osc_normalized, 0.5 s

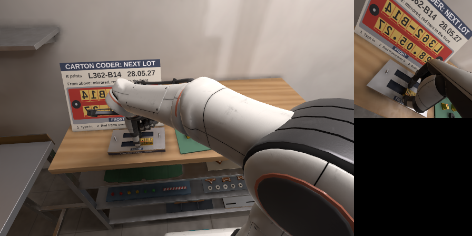R 498 270 48, -13 -2 -99, 99 -4 -13, 17, tips 29 33 177, 30 81 178, 9 62 105, -14 57 94, -31 56 87. Base. Camera 23 152 593, 73 -5 -68, -7 -100 0

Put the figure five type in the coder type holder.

[0.019, -0.083, 0.223, -0.001, -0.017, -0.204, 0.75, 0.000, 0.000, 0.000, 0.000, 0.000, 0.000, 0.000, 0.000, 0.000, 0.000, 0.000, 0.000, 0.000, 0.000, 0.000, 0.000, 0.000, 0.000]
